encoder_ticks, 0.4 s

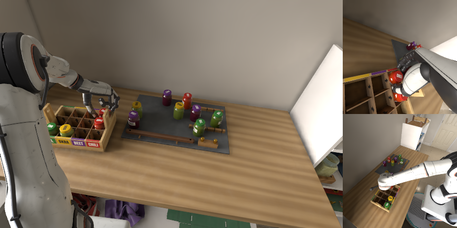R joints -26 25 100 -65 67 75, 640 130 99, -9 -11 -99, 72 -69 1, 60, tips 21 26 176, 34 108 178, 9 107 178, -14 57 89, -31 56 80. Torso joints 521. Base. Camera -43 -206 743, 74 2 -67, 9 -99 7
1757,2338,3184,1307,2814,2907,60,21,26,176,34,108,178,9,107,178,-14,57,89,-31,56,80,521,0,0,2048

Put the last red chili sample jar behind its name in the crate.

1785,2304,3182,1318,2806,2852,60,21,25,176,34,108,178,9,107,178,-14,57,94,-30,56,84,521,0,0,2048
